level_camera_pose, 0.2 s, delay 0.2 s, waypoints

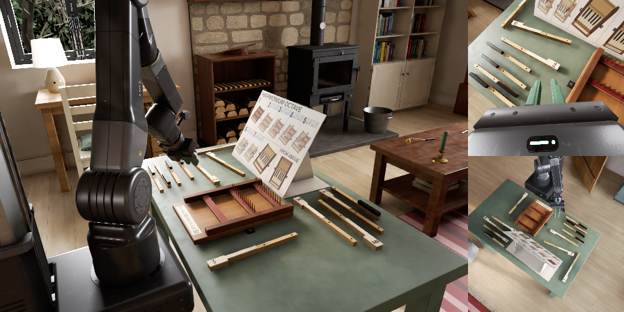R -154 463 1059, 30 78 55, 89 -2 -46, 19. Base. Camera 581, -1 39 92, 100 3 0
R462616515530578555589498454019 B500500500

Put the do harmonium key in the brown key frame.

R461617526517575564597498477019 B500501500
